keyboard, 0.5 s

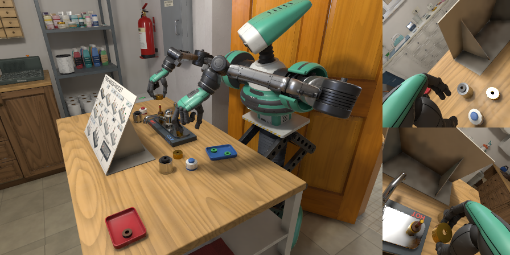R -178 383 1195, 0 100 -2, -94 -1 -34, 30, tips 15 23 124, 24 69 125, 6 67 124, -10 43 56, -22 42 51. L -19 347 739, 0 100 0, 97 0 26, 40, tips 15 -19 124, 24 -74 125, 7 -74 125, -10 -40 66, -21 -39 59. Base. Camera 519, -1 43 90, 100 3 0

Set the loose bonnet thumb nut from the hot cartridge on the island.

R> a13 f83 w77 e10 x15
